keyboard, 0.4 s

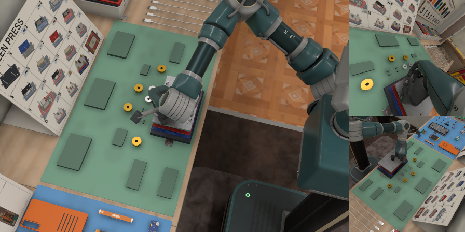R -27 984 568, 0 100 0, -36 0 93, 19, tips 17 23 107, 17 70 108, 6 44 69, -10 40 61, -22 40 56. Base. Camera 1051, 2 87 49, 100 -2 0

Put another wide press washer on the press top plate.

> d1 r5 middle 0 0 2 ring 0 0 2 little 0 0 2
